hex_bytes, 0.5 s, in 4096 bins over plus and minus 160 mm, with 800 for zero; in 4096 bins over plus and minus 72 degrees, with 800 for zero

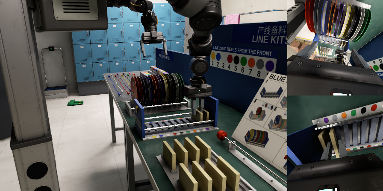R 230 357 941, 1 100 1, -97 1 -25, 22. L 58 121 1206, 12 87 -48, 97 0 25, 110. Base. Camera 413, -1 28 96, 100 3 0

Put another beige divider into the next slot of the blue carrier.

CED97666E7FC8047FFCC5800800800800800800000800800800
